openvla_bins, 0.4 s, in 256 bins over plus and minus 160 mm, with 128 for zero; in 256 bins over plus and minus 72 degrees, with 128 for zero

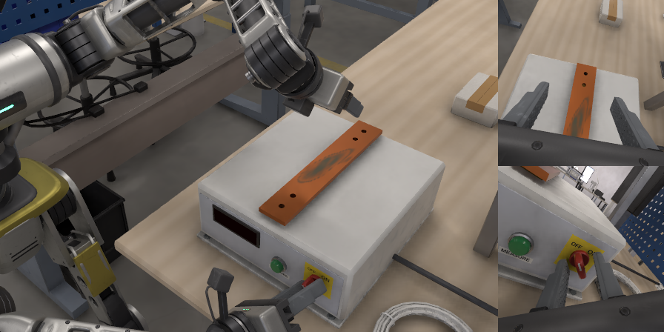R 87 180 790, 76 -35 55, 50 -23 -83, 32. L 130 -105 851, 47 14 87, 77 41 -48, 80. Camera 725, 0 -76 -65

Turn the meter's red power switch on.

128 128 128 128 128 128 0 128 128 128 128 128 128 185
